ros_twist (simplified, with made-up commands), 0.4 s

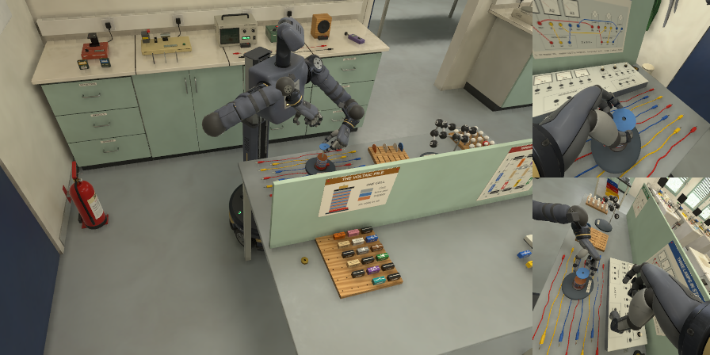R 358 -210 349, -6 9 -99, 84 54 0, 40, tips 15 9 116, 15 85 117, 7 43 74, -10 40 66, -22 39 60. L 385 -55 151, -53 -47 -71, -67 74 1, 29, tips 14 -16 124, 15 -76 125, 6 -44 65, -10 -42 58, -22 -41 52. Base. Camera 1008 -1283 1238, -45 56 -70, 76 65 3

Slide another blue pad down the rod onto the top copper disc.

right_twist: {linear: {x: 0.000, y: 0.000, z: 0.000}, angular: {x: 0.00, y: 0.00, z: 0.00}}
right_gripper: {position: 0.040}
right_thumb: {thumb_x: 0.000, thumb_y: 0.000, thumb_z: 0.000}
right_index: {index_x: 0.000, index_y: 0.000, index_z: 0.000}
right_middle: {middle_x: 0.000, middle_y: 0.000, middle_z: 0.000}
right_ring: {ring_x: 0.000, ring_y: 0.000, ring_z: 0.000}
right_little: {little_x: 0.000, little_y: 0.000, little_z: 0.000}
left_twist: {linear: {x: -0.003, y: 0.004, z: -0.019}, angular: {x: -0.01, y: 0.02, z: 0.01}}
left_gripper: {position: 0.014}
left_thumb: {thumb_x: 0.000, thumb_y: 0.000, thumb_z: 0.000}
left_index: {index_x: 0.000, index_y: 0.000, index_z: 0.000}
left_middle: {middle_x: 0.000, middle_y: 0.000, middle_z: 0.000}
left_ring: {ring_x: 0.000, ring_y: 0.000, ring_z: 0.000}
left_little: {little_x: 0.000, little_y: 0.000, little_z: 0.000}
cmd_vel: {linear: {x: 0.000, y: 0.000}, angular: {z: 0.000}}
